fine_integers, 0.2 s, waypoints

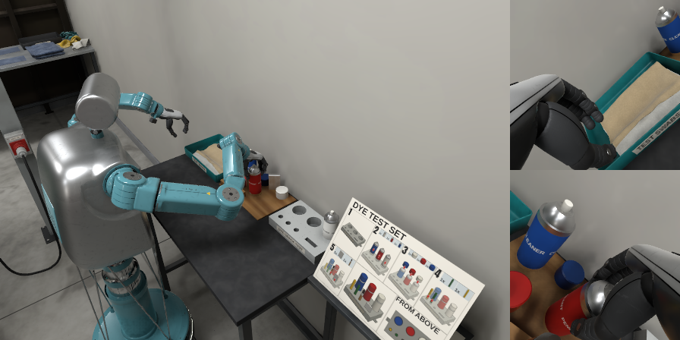R 595 -145 104, 0 -1 -100, 100 -1 0, 44, tips 15 16 125, 21 76 125, 4 76 125. L 460 230 191, 14 -1 -99, -99 9 -14, 33, tips 15 -23 124, 21 -71 125, 4 -71 125. Base. Camera -149 -1219 1038, 47 67 -57, 80 -60 -4
59473,-14502,10427,22266,22099,-70,4444,1520,1649,12457,2121,7571,12532,385,7615,12517,45971,22966,19133,-20527,22481,-1536,3279,1492,-2288,12413,2096,-7056,12516,437,-7078,12491,0,0,0

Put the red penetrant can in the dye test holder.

59473,-14503,11927,22267,22092,-74,2972,1641,4288,11846,2025,5769,12134,458,6499,12223,45970,22963,19136,-20527,22480,-1536,3306,1486,-2300,12413,2070,-7046,12523,439,-7072,12495,-2,19,0
